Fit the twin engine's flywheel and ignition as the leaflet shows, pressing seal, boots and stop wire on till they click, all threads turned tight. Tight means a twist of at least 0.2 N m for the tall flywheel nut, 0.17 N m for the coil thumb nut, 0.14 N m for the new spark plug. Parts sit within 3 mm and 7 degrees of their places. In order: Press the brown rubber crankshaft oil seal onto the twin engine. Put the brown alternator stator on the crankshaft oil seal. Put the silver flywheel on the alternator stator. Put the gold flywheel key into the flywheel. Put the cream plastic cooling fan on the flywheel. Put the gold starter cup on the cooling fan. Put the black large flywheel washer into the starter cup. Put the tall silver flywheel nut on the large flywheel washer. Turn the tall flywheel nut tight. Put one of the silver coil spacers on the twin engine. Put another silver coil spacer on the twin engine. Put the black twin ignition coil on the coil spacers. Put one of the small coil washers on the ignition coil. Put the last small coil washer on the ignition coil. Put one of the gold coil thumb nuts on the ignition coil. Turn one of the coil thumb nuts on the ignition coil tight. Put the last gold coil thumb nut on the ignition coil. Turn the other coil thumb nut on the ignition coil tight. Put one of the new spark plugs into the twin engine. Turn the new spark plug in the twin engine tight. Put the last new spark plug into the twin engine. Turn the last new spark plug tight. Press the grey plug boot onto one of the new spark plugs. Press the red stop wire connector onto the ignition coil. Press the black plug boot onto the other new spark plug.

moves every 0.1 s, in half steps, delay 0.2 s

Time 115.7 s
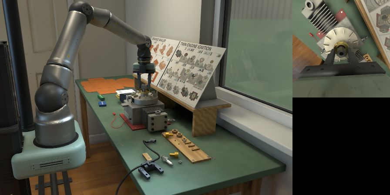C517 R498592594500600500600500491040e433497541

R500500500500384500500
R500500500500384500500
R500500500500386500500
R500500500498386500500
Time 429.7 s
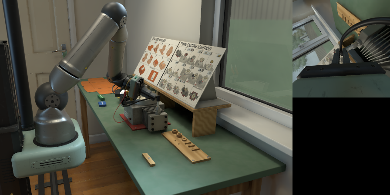C517 R511592550585538463482587546009e470500514

R496500498
R498500496
R500500494
R502500496
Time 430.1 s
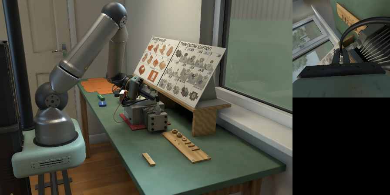C517 R510592549585538463482587546009e470500515

R504500498
R506502498
R504502502
R504502504
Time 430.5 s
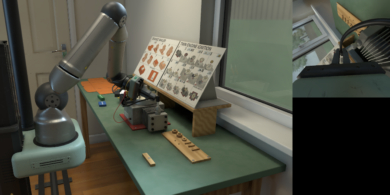C517 R510592549585538463482587546009e470500514

R502502504
R500502504
R498502502
R496502500
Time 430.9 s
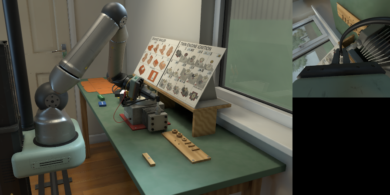C517 R510592550584538462482587546009e470500515

hold
R498500496
R500500496
R502502498
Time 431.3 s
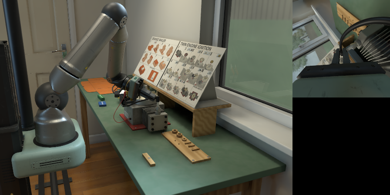C517 R510593550585538462482587546009e470501515

hold
R502502500
hold
hold
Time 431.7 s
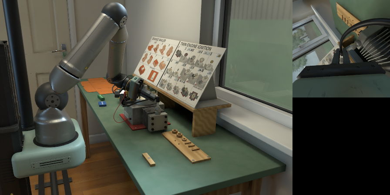C517 R510593549585538463482587546009e470500515

hold
R500502500
R500504502
R500506502
R500508500
R500510500
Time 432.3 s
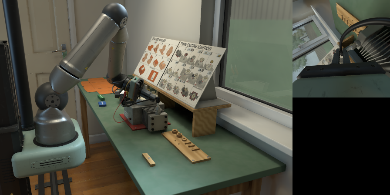C517 R510594550585538462482587546009e471501515

R500512500
R500514500
R500518500
R500518500
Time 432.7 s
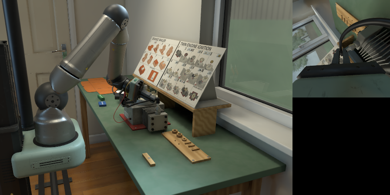C517 R510595549585536462483587546009e472502517

hold
hold
R502508500
R502498500
R500496500e500496488
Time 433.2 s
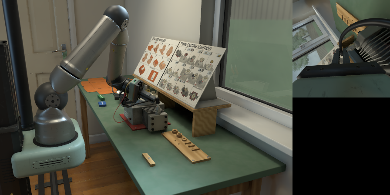C517 R510595549586535462484587546009e472503518

hold
hold
R500498502500500498540
R500498502500500498540
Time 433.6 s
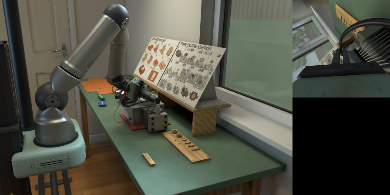C517 R510595549584538462481587546009e472502515

R498500500500500500523
hold
R498496500
R482484506
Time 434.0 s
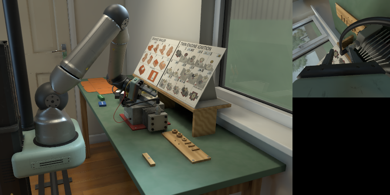C517 R510595550585538462482587546049e472502516

R464464506
R456432492
R460406476
R468412472e416436444
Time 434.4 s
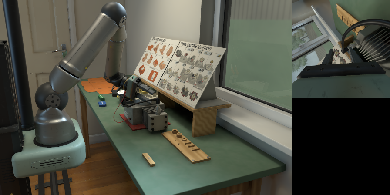C517 R506591550585538462482587546050e468499515

R478438480
R490468490
hold
hold
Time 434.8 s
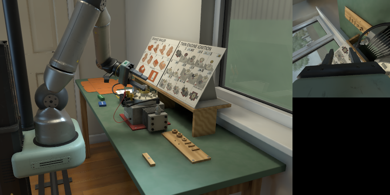C517 R499573545585538463482587547050e451486504

hold
hold
hold
hold
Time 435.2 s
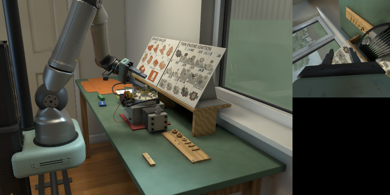C517 R499572545585538462482587546050e449485504

hold
hold
hold
hold
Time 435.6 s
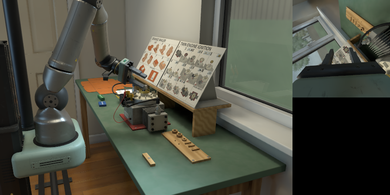C517 R499572545585538462482587546050e449485504

hold
hold
hold
hold
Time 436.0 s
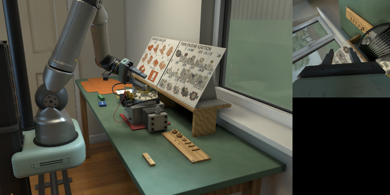C517 R499572545585538462482587546050e449485504

done
